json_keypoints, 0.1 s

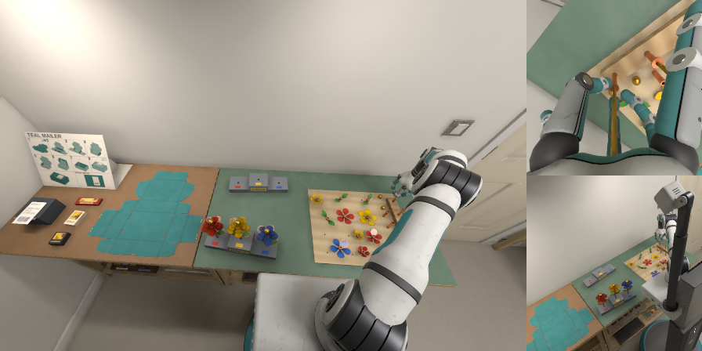R 612 -440 98, 0 0 -100, 0 100 0, 22, tips 0 -19 146, 112 -36 130, 11 15 147, -11 15 147, -112 -36 130. Base. Camera 20 189 895, 64 4 -76, 6 -100 0
{"arm": {"points": [611.9, -440.0, 218.4, 612.5, -460.5, 98.3, 612.5, -418.8, 98.4], "thumb": [0.0, -18.6, 146.4], "index": [111.7, -36.1, 130.4], "middle": [11.1, 15.3, 146.7], "ring": [-11.1, 15.3, 146.7], "little": [-111.6, -36.1, 130.4]}, "base": [0.0, 0.0, 0.000]}

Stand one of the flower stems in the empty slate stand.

{"arm": {"points": [611.6, -439.7, 215.6, 612.2, -460.5, 95.6, 612.2, -418.4, 95.7], "thumb": [0.0, -18.5, 146.4], "index": [113.3, -36.6, 129.2], "middle": [11.1, 15.7, 147.1], "ring": [-11.1, 15.7, 147.1], "little": [-113.3, -36.6, 129.2]}}
